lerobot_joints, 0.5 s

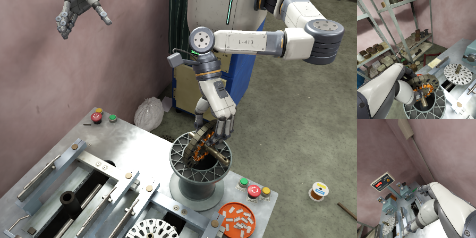R joints -30 77 49 141 -126 53 -59, 438 -226 386, 61 69 -39, 74 -67 -5, 96, tips 15 -12 123, 21 106 124, 4 106 125, -13 107 122, -28 104 102. L joints 100 36 -97 105 59 -104 144, 514 173 257, 35 -10 -93, -29 -96 0, 20, tips 16 -31 123, 20 -66 125, 3 -66 125, -13 -65 122, -27 -63 109. Torso joints 627. Camera 945 332 843, -58 -31 -76, -49 87 2
{"right_j1.pos": -30.0, "right_j2.pos": 77.5, "right_j3.pos": 48.8, "right_j4.pos": 141.3, "right_j5.pos": -125.8, "right_j6.pos": 52.7, "right_j7.pos": -58.8, "right_grip.pos": 100, "right_thumb_x.pos": 15.0, "right_thumb_y.pos": -12.0, "right_thumb_z.pos": 123.1, "right_index_x.pos": 21.1, "right_index_y.pos": 105.6, "right_index_z.pos": 124.2, "right_middle_x.pos": 4.0, "right_middle_y.pos": 106.3, "right_middle_z.pos": 125.3, "right_ring_x.pos": -12.5, "right_ring_y.pos": 106.7, "right_ring_z.pos": 121.6, "right_little_x.pos": -28.1, "right_little_y.pos": 104.3, "right_little_z.pos": 102.2, "left_j1.pos": 100.2, "left_j2.pos": 36.5, "left_j3.pos": -97.2, "left_j4.pos": 105.1, "left_j5.pos": 59.0, "left_j6.pos": -104.3, "left_j7.pos": 144.4, "left_grip.pos": 21, "left_thumb_x.pos": 15.8, "left_thumb_y.pos": -31.0, "left_thumb_z.pos": 123.4, "left_index_x.pos": 19.7, "left_index_y.pos": -65.9, "left_index_z.pos": 125.1, "left_middle_x.pos": 3.4, "left_middle_y.pos": -65.7, "left_middle_z.pos": 124.8, "left_ring_x.pos": -12.7, "left_ring_y.pos": -65.1, "left_ring_z.pos": 121.9, "left_little_x.pos": -27.3, "left_little_y.pos": -63.5, "left_little_z.pos": 109.4, "t1.pos": 627.0}

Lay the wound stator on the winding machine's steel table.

{"right_j1.pos": -30.0, "right_j2.pos": 77.1, "right_j3.pos": 49.0, "right_j4.pos": 141.5, "right_j5.pos": -125.7, "right_j6.pos": 52.8, "right_j7.pos": -59.1, "right_grip.pos": 100, "right_thumb_x.pos": 14.9, "right_thumb_y.pos": -12.0, "right_thumb_z.pos": 123.1, "right_index_x.pos": 21.1, "right_index_y.pos": 105.6, "right_index_z.pos": 124.3, "right_middle_x.pos": 3.9, "right_middle_y.pos": 106.3, "right_middle_z.pos": 125.3, "right_ring_x.pos": -12.6, "right_ring_y.pos": 106.7, "right_ring_z.pos": 121.6, "right_little_x.pos": -28.2, "right_little_y.pos": 104.3, "right_little_z.pos": 102.2, "left_j1.pos": 101.9, "left_j2.pos": 36.6, "left_j3.pos": -95.5, "left_j4.pos": 105.1, "left_j5.pos": 60.4, "left_j6.pos": -106.1, "left_j7.pos": 143.3, "left_grip.pos": 5, "left_thumb_x.pos": 19.6, "left_thumb_y.pos": -63.6, "left_thumb_z.pos": 107.7, "left_index_x.pos": 19.8, "left_index_y.pos": -45.5, "left_index_z.pos": 117.9, "left_middle_x.pos": 4.0, "left_middle_y.pos": -55.1, "left_middle_z.pos": 120.7, "left_ring_x.pos": -11.9, "left_ring_y.pos": -59.1, "left_ring_z.pos": 119.5, "left_little_x.pos": -27.2, "left_little_y.pos": -63.1, "left_little_z.pos": 109.4, "t1.pos": 627.6}
